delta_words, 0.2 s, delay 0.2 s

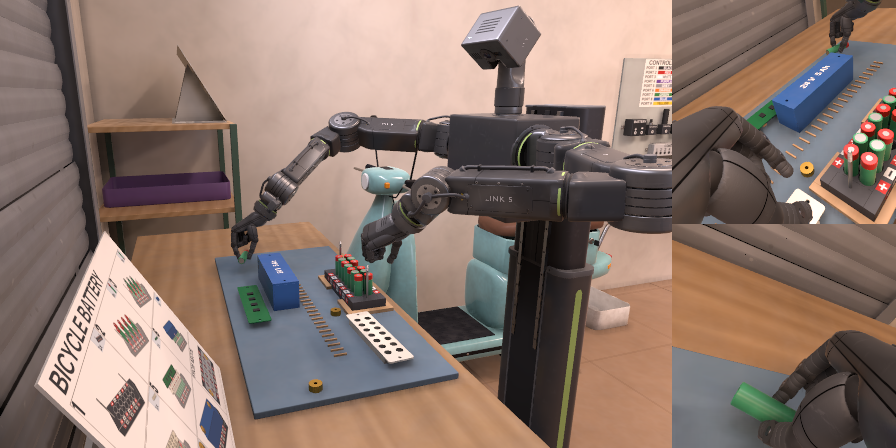R -245 407 1214, -2 97 -25, -100 0 6, 6, tips 13 25 104, 14 50 105, 6 37 53, -8 35 48, -18 34 44. L 84 307 894, 8 90 44, 99 0 -17, 13, tips 13 -21 104, 13 -57 106, 5 -36 62, -8 -34 55, -18 -33 50. Base. Camera 461, 0 26 97, 100 1 0

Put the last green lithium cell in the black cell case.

R left 2 down 12 away 60 ccw 30 tipright 1 close 6t503518494i502483493m500500500r500500500l500501499 L away 1 tipaway 0 open 1t501500500i500500500m500500500r500500500l500500500 B500500500
